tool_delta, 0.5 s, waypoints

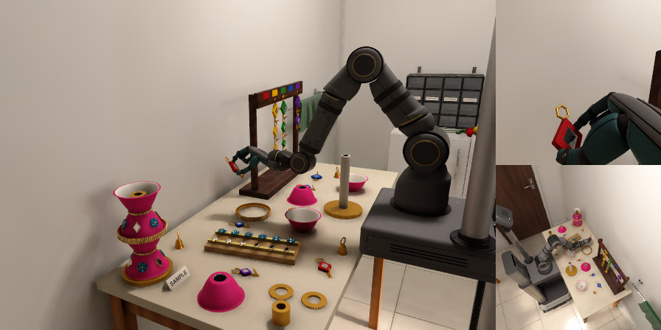R -46 370 1124, -80 58 12, -36 -64 68, 19, tips 13 16 105, 13 59 105, 6 38 53. Base. Camera 537, -1 31 95, 100 3 0

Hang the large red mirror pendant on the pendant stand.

R412609371439515527485t501512498i501489498m500500501 B500500500
